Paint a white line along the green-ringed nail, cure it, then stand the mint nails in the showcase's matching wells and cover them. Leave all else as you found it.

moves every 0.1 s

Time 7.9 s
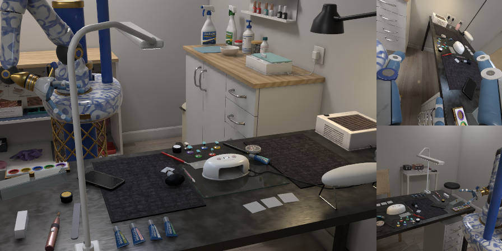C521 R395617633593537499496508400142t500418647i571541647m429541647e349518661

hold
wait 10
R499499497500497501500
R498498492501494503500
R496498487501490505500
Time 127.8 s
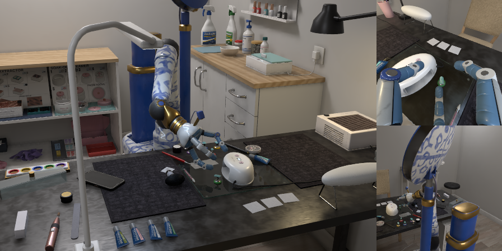C521 R521644566573549452432543440069t500457647i537521646m463521647e480579669

hold
R499499500500499500500
hold
hold
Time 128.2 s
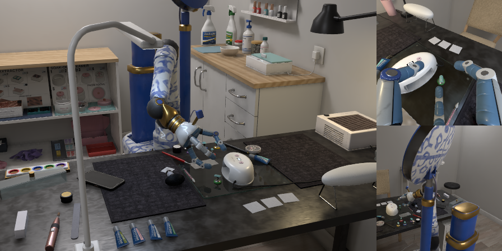C521 R520644566574550454433543439069t500457647i537521646m463521647e480579668

hold
R501498500501497503500
R502495499502493506500t500503500i498499500m503499500
R502492498502487511500t500509500i493496500m507496500
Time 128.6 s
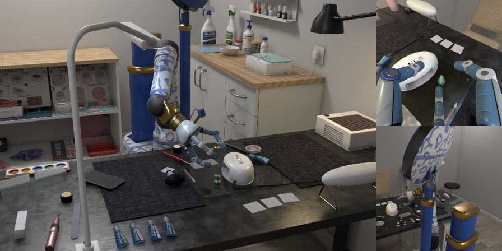C521 R520643566574555461435540435067t500459647i536521646m464521647e480580667

R501491498499482516500t500512500i490494500m511494500
R499494498491480518500t500512500i490494500m511494500
R497498498483479517500t500512500i490494500m511494500
R496499498479479516500t500512500i490494500m511494500
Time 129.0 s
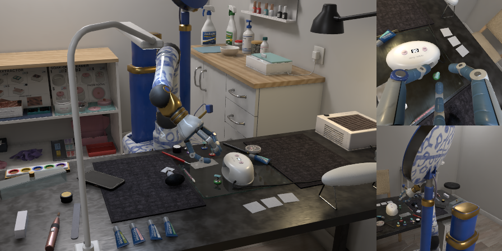C521 R519641565567569471451512414039t500474647i525514647m476514647e482582662

R496500498477479516500t500505500i490495500m505497500
R496500499477479515500t500505500i495498500m505497500
R495501499477479515500t500501500i498499500m501499500
R495501499478479515500t500505498i497498498m505497498
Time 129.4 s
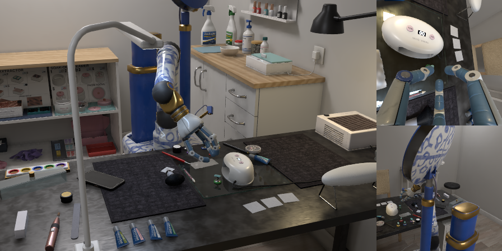C521 R517642564560573467482472406026t500479647i518511647m482511647e482581664

R496501499478479515500t500502500i498499500m502499500
R497502499478478515500t500503499i496498499m504498499
R498502499479477515500i497498499m503498499
R500503499480477515500t500499500i500500501m499500500
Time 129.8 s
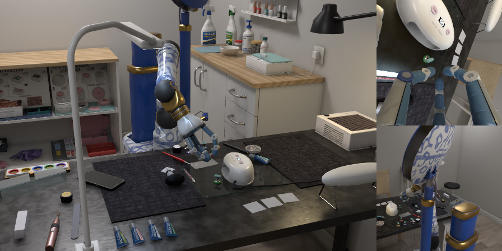C521 R516643564555575463522444420018t500482646i515509645m485509646e481580666

R501504500481476515500m499501501
R502505501482475514500i502501501m498501501
R503505500482475514500
R503505500483474515500
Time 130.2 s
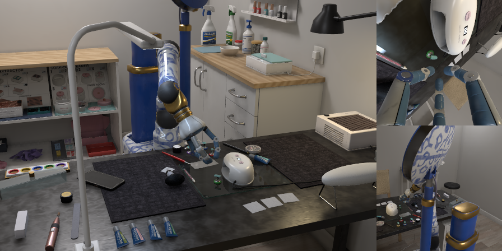C521 R517645564552576462560436452022t500481646i516509647m484509647e481580667

R505506501483474515500
R505506500484474514500
R505506501484473514500
R505506501484473515500
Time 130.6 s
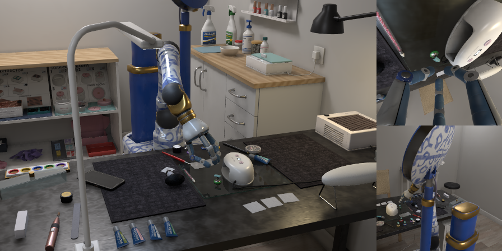C521 R519648564550579464584445496022t500481646i517510647m484509647e481580665

R505506501483474515500
R505506500484476513500
R504505500486478512500
R503503501490484509500
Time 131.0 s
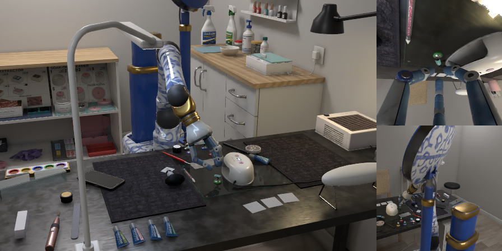C521 R521650564547581464587466536022t500481646i517510647m484509647e481581665

R502502501494490506500
hold
hold
R500499500500500500500
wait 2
